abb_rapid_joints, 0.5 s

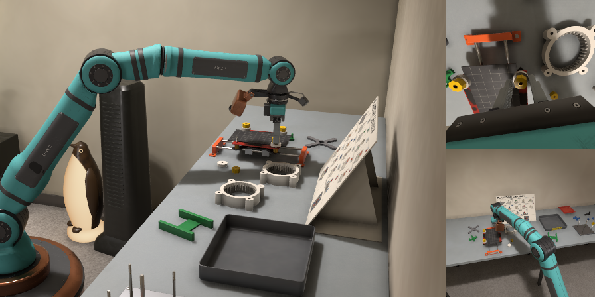R joints 5 30 65 0 84 -165, 951 -84 93, 0 0 -100, -35 -94 0, 34. Base. Camera 358 -1676 687, 23 91 -35, 97 -24 2
MoveAbsJ [5.4,30.3,65.2,0.0,83.9,-165.1], vmax, fine, tool0;
g_MoveTo 34.3;
Set_base [0.0,0.0,0.0];

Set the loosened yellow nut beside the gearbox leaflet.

MoveAbsJ [5.3,30.4,65.0,-0.1,84.1,-135.4], vmax, fine, tool0;
Set_base [0.0,0.1,0.0];
